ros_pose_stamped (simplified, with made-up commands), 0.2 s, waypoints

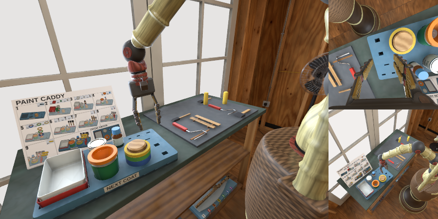R 401 436 1001, -7 -10 -99, -6 99 -10, 68. Base. Camera -153 516 1278, 89 -24 -38, -27 -96 -4
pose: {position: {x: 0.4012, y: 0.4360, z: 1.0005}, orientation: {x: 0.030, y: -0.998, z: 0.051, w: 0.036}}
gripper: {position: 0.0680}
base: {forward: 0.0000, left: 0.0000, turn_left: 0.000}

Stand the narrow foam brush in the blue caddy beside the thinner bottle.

pose: {position: {x: 0.4273, y: 0.4113, z: 1.0025}, orientation: {x: 0.115, y: -0.989, z: 0.074, w: 0.048}}
gripper: {position: 0.0326}
